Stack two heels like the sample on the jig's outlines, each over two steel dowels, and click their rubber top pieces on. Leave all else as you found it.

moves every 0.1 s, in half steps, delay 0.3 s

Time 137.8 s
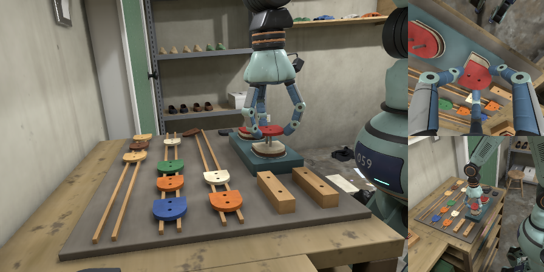C516 R532534378500600501512501401051t500467646i530517646m472517646e585405394

R500512500
R500514500
R500514500
R500514500
R500514500
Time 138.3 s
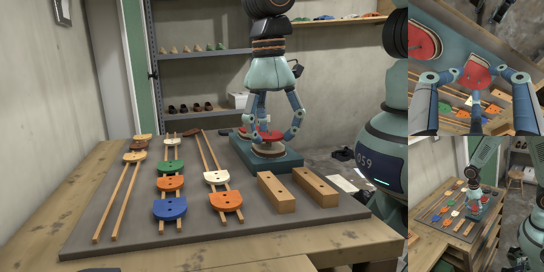C516 R532537378500600501512501401051t500467646i530517646m472517646e583406393

R500512500
R500510500
R500508500
Rm518489493
hold
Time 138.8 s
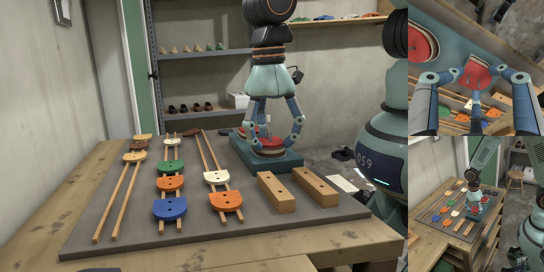C516 R532540378501600501512501401051t500467646i530517646m472517646e581407393

hold
R500500500
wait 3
Rt500509498i487493496m511494497
Rt500501500i498499500m502499500
Rt500498500i501501500m499501500
Rt500496500i503502500m497502500
Rt500493500i506503500m494503500
Rt500493500i506504500m493504500
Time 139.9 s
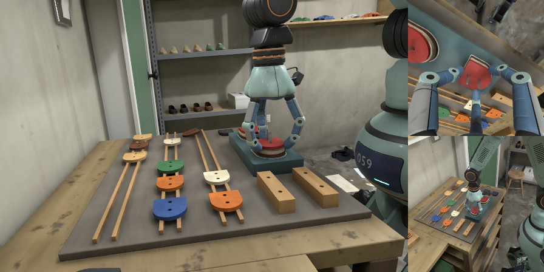C516 R532540377500600501512501401053t500466647i531517647m471517646e580407393

Ri504503500m495503500
Ri502501500m497501500
hold
hold
R500496500
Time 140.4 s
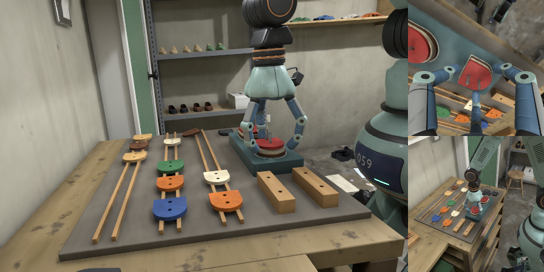C516 R532541377501600501512501401068t500458646i537521647m464521646e580407393

R500486500
R500468500
R498446501
R488436503
R462448509
R434468516
R412488520500500500500
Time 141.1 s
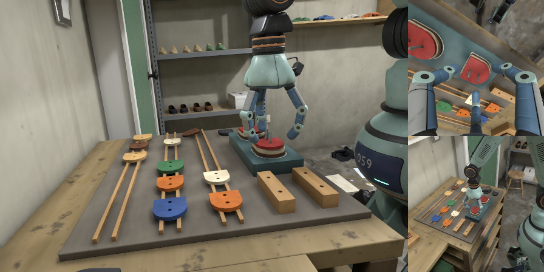C516 R532534378500600501512501401068t500458646i537521647m464521646e586405394

R400498524
R397500525
R397500525
R395500526
R397500525
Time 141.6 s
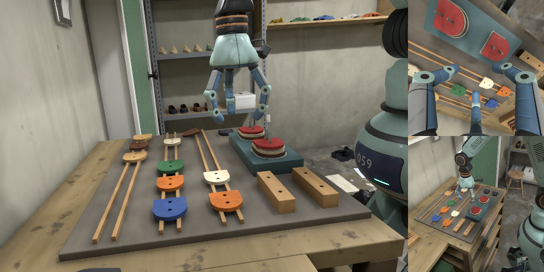C516 R510526382501600500512500401068t500458646i537521647m463521646e575410395

R397500525
R395500526
R396502524
R399506525499500503500
R410516521
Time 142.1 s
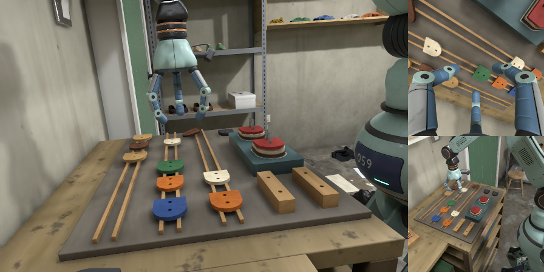C516 R481526389501600500512500401068t500458646i537521647m463521646e556424397

R428524517
R458528509
R484524503
R496512500
hold
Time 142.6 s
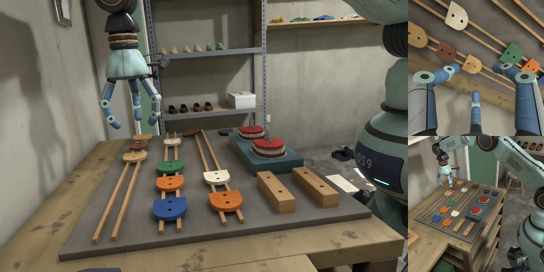C516 R458530395501600500512500401068t500458646i537521647m463521646e541443399

hold
R500508500t500503500i497498500m503499500
R499518498t500508499i489494498m510494498
R498530496t500503500i497499500m503499500
R500538496t500512497i485491495m515491496
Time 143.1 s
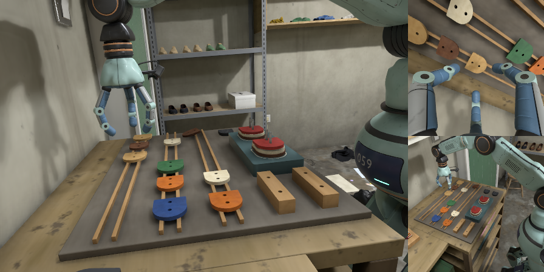C516 R457532395500600500512500401068t500458646i537521647m463521646e540444399

R501544497t500498501i503502501m497502501
R499544498
R499540498
R500534500
R501524502t500499500
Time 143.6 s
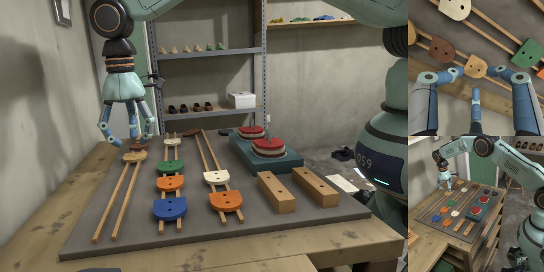C516 R457542394500600500512500401049t500466646i527516645m473516645e538449398

R500514500
hold
R500502500
hold
hold
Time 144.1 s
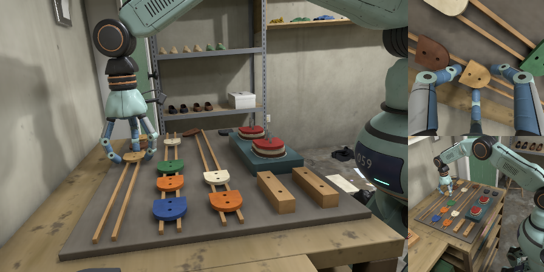C516 R457549394500600500512500401061t500461647i533519647m467519646e536451398

Rt500506500i495497500m505497500
Rt500512500i489494500m510494500
Rt500512500i489494500m510494500
Rt500510500
Rt500505497i492495496m507496497
Rt500511495i485490493m515492494
